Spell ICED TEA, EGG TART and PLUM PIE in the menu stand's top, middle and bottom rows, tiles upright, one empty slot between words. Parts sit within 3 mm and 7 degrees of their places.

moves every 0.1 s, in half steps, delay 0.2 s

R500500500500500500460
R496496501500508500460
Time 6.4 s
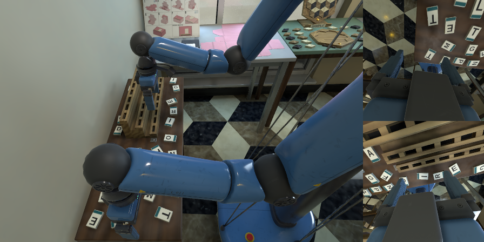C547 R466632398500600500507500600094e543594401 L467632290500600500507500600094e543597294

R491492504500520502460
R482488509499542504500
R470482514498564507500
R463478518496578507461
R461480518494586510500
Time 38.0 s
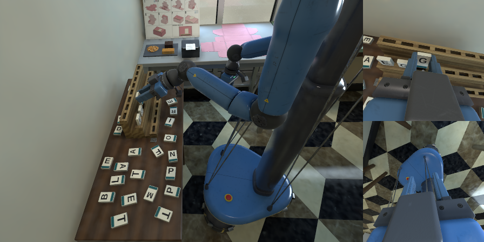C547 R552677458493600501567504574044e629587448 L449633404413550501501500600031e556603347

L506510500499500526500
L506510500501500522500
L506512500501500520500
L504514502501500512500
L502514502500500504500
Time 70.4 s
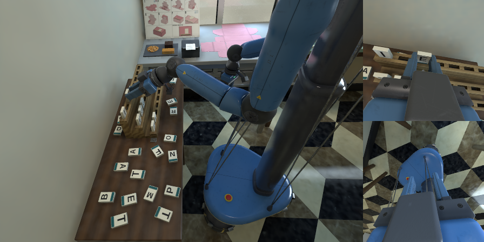C547 R552676458493600501567504574044e629587448 L440629404413550501501500600031e551603352

hold
hold
L500502500500500500510
L500502500500500500506
hold
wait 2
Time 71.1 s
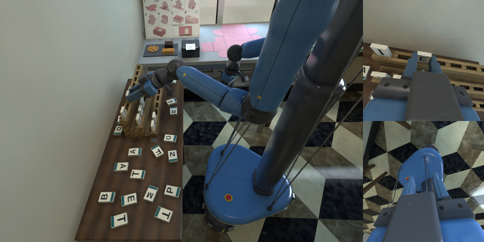C547 R552676458493600501567504574044e629587448 L440631404413550501501500600031e551603352

L500498500
L502496500
L510486500
L516476497504500498500
L506464494519500487500
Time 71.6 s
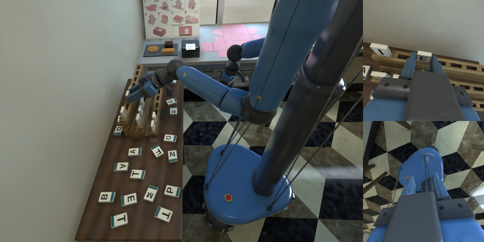C547 R552676458493600501567504574044e629587448 L440631404413550501501500600037e551603352

L490454490535502476507
L464448490547506476500
L444446490551510482500
L450454490540508492500
L470468493524504499500
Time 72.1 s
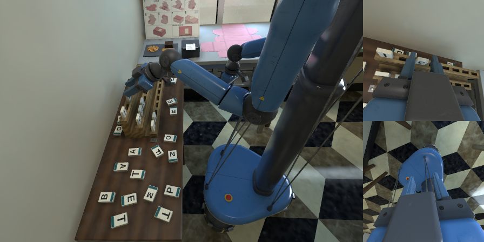C547 R552676458493600501567504574044e629587448 L440622403420559512501481598038e550603352

L488484497510502500500
L498492500
hold
hold
hold
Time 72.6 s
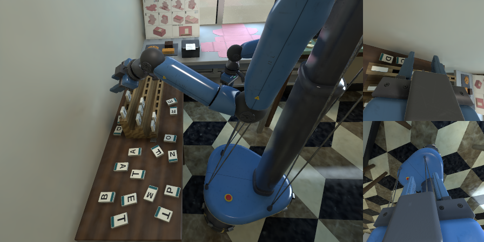C547 R552676458493600501567504574044e629587448 L430613401425558531504456590044e545602353

hold
L500502498
hold
hold
hold
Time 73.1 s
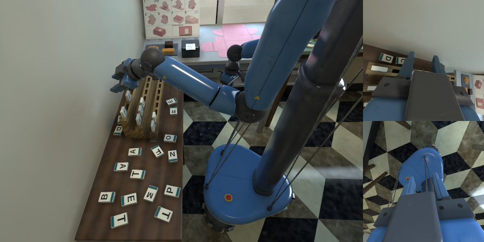C547 R552676458493600501567504574044e629587448 L430613401424558531504457590044e545602353

B501496495
B504486481
L500500504 B508473463
L501500512500500500500 B510464451
B510461447
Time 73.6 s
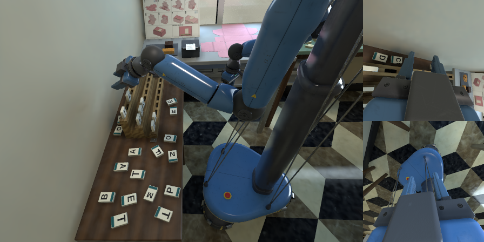C547 R554676462493600502570503571044e630587450 L431613410426557535508456589044e544602357

B508466454
B506477468
hold
hold
hold
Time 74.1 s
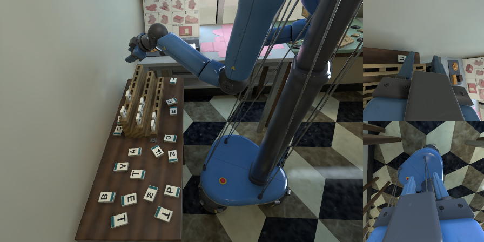C547 R565677487493600501580505559044e638587460 L435614456432558545522457588044e538602383

hold
hold
hold
hold
hold
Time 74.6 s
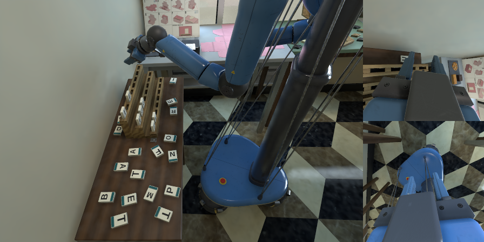C547 R565676484493600502580504559044e639587459 L435614452432557546522456587044e538603382

hold
hold
B500500500 E503500
E521500
E549500
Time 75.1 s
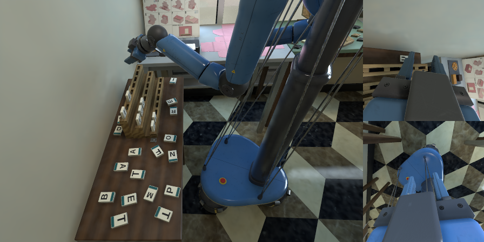C547 R565676484493600502580504559044e639587460 L435614452432557546522456587044e538602383

E572499
E576499
E557499
hold
hold
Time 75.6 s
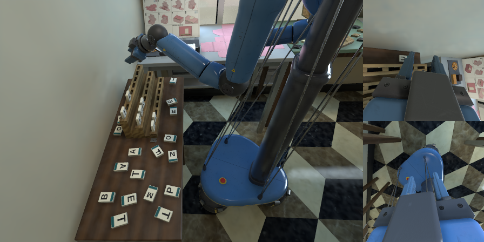C547 R565677485493600502580504559044e639587460 L435614453432557546522456587044e538602383

hold
hold
hold
hold
L487508506491500489516
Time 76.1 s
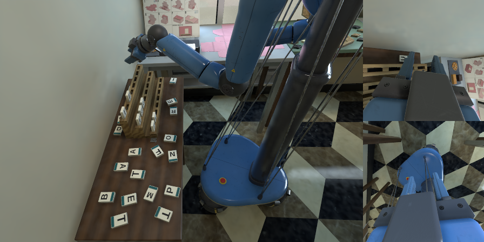C547 R565677485493600502580504559044e639587460 L435614453432557546522456587044e538602383

L474518515481500475500
L461524521469500458500
L457524523457500442500
L468508514452498436500
L488490503450498433500
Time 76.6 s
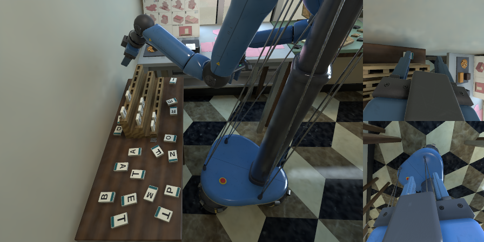C547 R565676485493600502580504559044e639587460 L430617455444574537515465593060e525600392

L503490494460498447500
L507500493476498465500
L509506493488500482500
L504502497
L502502498498500498500
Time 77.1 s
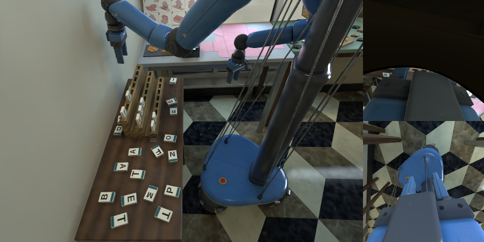C547 R565677485493600502580504559044e639587460 L426618456492600501503499600060e496580412

hold
hold
L498526502
L498552500502500502500
L500566500
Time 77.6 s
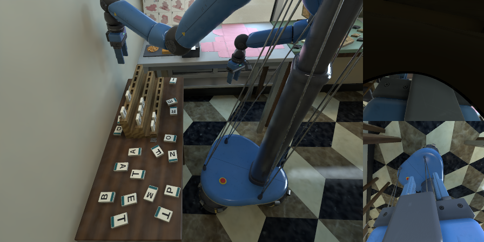C547 R565677485493600502580504559044e639587460 L426619456493600500503500600060e495579413

L498570500
L498572500
L500572500
L500572500
L500572500
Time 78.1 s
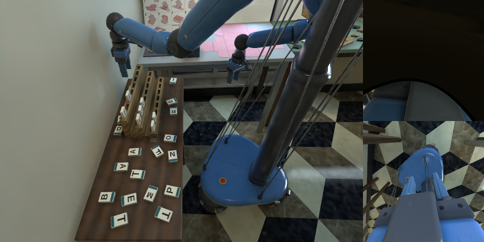C547 R565676485493600502580504559044e639587460 L426638456493600500503500600060e496581411

L500572500
L500568500
L500550500
L500532500
L500518502
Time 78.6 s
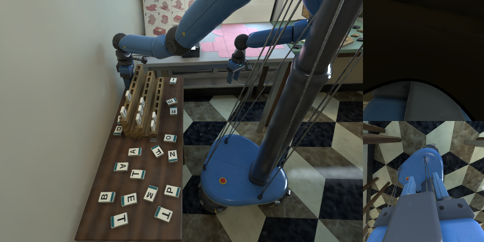C547 R565676485493600502580504559044e639587460 L426657456493600501503500600060e495579412

L500508500500500500472
hold
hold
L500500500
hold
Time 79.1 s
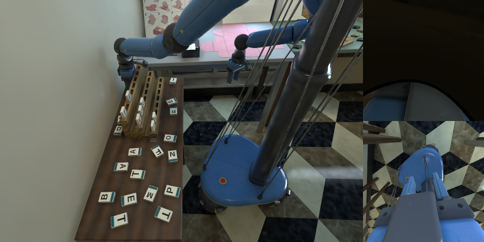C547 R565676485493600502580504559044e639587460 L426662456493600501503500600053e493577414

hold
L500498500
L500482502
L498458502
L498426504500502502500
L501396508500504502500
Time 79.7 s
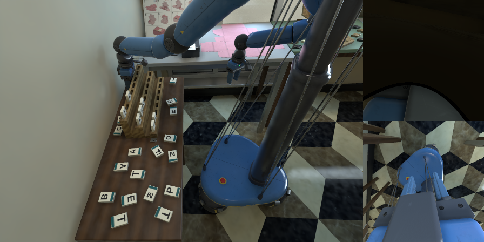C547 R565677485493600502580504559044e639587460 L426659457493600501503500600047e493578413

L510382513502508502500
L522378519503516506500
L543386523505526509500
L566404524507532511500
L593450517505540509500
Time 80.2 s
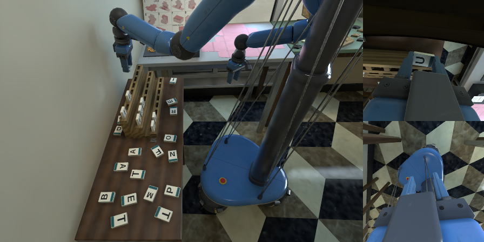C547 R565676485493600502580504559044e639587460 L428633459489599503511498599047e499583411

L612498508501546506500
L611542496496544501500
L603572484494538497500
L595586478493532493500
L590590471493528493500
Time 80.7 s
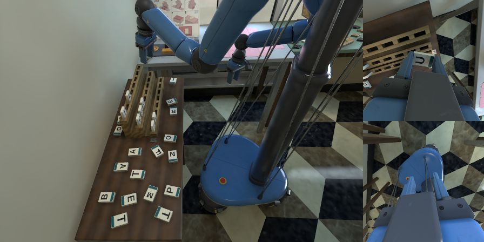C547 R565676485493600502580504559044e639587460 L455626462485598511549498587047e516594405

L583592464493524493500
L577592461493522493500
L560582467495518495500
L541568477496510498500
L520550488498504498500
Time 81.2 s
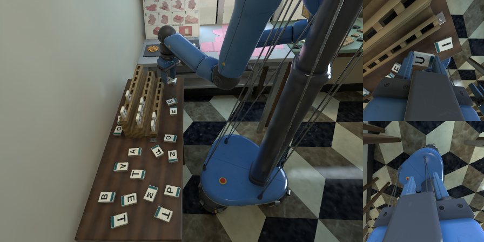C547 R565676485493600502580504559044e639587460 L479651453493600506569500572047e534601391

L504534497
L500520500
L500510500
L500504500
L500502500500500500513
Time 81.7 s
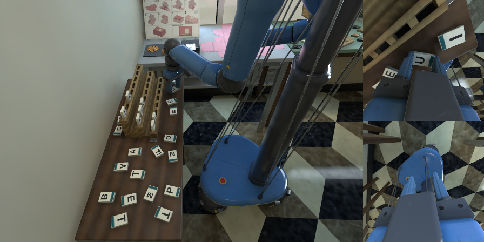C547 R565677485493600502580504559044e639587460 L482662451495600505571500570047e538602387

hold
hold
hold
hold
hold
